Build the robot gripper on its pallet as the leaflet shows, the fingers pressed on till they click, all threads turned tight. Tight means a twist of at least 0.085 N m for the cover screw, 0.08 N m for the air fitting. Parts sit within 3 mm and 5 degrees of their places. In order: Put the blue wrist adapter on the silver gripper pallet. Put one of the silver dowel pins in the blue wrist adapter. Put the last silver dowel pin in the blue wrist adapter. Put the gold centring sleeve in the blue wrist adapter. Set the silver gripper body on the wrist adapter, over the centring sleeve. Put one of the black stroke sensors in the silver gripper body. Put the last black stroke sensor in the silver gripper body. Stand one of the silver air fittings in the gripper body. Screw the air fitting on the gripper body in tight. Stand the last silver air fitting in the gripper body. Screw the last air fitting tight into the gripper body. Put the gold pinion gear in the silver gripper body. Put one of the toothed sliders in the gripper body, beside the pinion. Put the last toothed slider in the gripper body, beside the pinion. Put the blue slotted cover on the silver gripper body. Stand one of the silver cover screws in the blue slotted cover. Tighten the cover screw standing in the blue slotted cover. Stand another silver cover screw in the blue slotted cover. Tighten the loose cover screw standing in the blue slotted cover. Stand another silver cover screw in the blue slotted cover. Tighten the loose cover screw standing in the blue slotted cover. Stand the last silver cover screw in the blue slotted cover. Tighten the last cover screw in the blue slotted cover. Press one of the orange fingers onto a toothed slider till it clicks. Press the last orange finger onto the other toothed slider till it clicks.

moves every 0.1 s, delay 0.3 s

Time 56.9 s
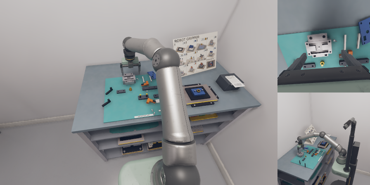C549 R480645421500600500599500515110e521566342 E491549

hold
hold
hold
R500509501499500500500
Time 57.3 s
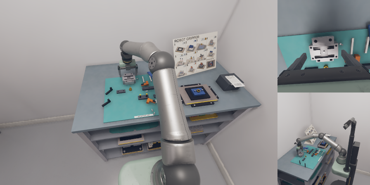C549 R479649422500600501599500515110e520568343 E491549

R501517501
R501519501
R501516500
R500513499
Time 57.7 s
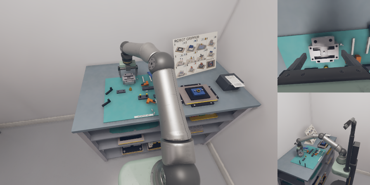C549 R479653422500600500599500515110e520570344 E491549

R499510500
R500505500
R500502500
hold
